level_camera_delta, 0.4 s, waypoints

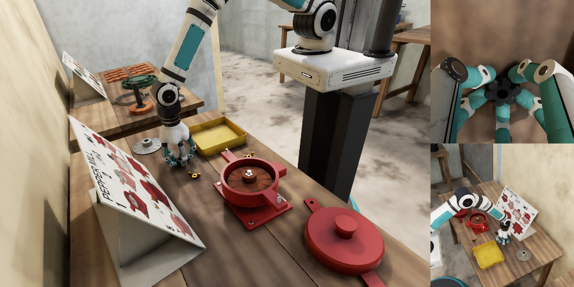R -177 502 693, 0 100 0, 91 0 -41, 33, tips 0 -26 146, 24 -8 145, 14 18 145, -14 20 145, -24 -8 146. Camera 517, -5 54 84, 99 10 0

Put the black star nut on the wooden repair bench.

R501500500500500500505t500497500i503499500m502502500r498502500l497499500
